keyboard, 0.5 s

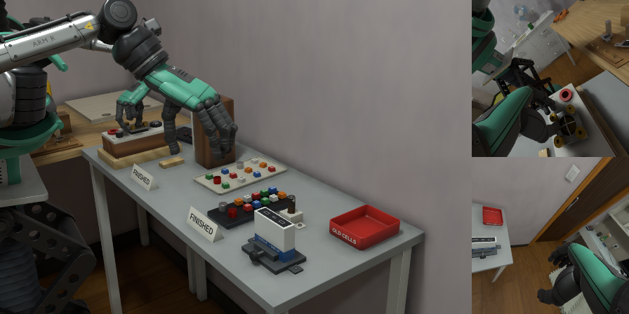R -67 302 766, 1 100 -1, 98 -1 -19, 60, tips 15 9 124, 21 84 125, 4 84 125, -12 85 122, -27 87 109. L -336 530 1551, -1 100 0, 76 1 65, 22, tips 15 -28 124, 24 -65 125, 6 -65 125, -10 -42 59, -22 -40 53. Base. Camera 645, -1 39 92, 100 3 0

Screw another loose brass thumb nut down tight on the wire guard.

L> a1 r14 q28 z2 thumb 0 -2 0 middle 1 -1 0 ring 0 1 6 little 0 1 4
